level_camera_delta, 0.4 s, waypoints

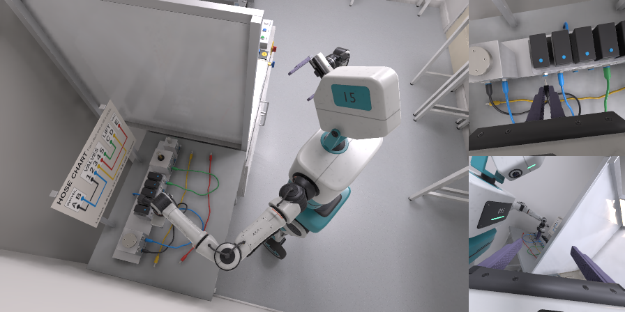R 299 890 794, -77 7 -64, -61 -39 69, 128. L -309 1183 288, -22 97 5, 22 0 98, 12. Base. Camera 1243, 1 89 45, 100 -1 0

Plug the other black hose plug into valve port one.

R500500500 L495500502500500500488 B500500500
